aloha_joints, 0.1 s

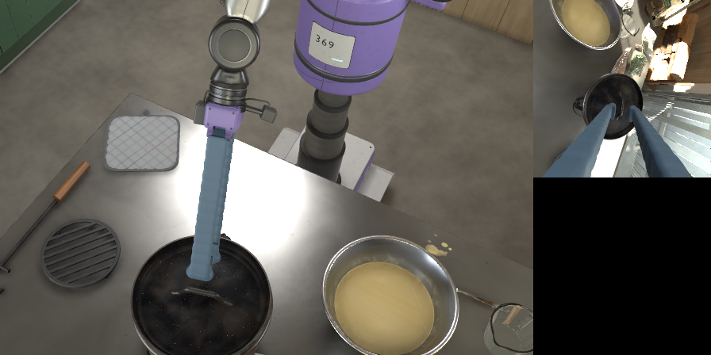R joints 0 36 107 68 9 8, 913 64 267, 53 15 -83, 80 23 55, 43. Torso joints 360. Camera 1403 371 1343, -54 -22 -81, -45 89 6
[-0.001, 0.637, 1.874, 1.195, 0.165, 0.146, 0.23, 0.360]

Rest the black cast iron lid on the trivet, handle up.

[-0.009, 0.684, 1.846, 1.347, 0.156, 0.001, 0.15, 0.360]
